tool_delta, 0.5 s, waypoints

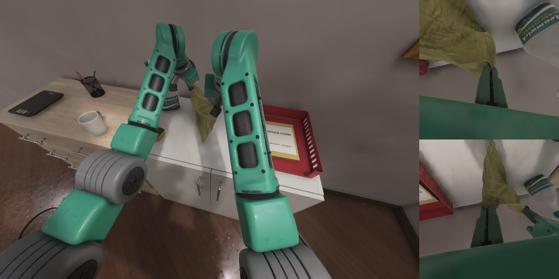R 33 321 425, -7 85 53, -99 -10 3, 2. L -82 354 576, 13 88 47, -75 -22 62, 2. Base. Head 23 52. Camera 660, 0 79 62, 100 0 0

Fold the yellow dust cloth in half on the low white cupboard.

R500499500500500500498 L499499500500500500502 B509555431
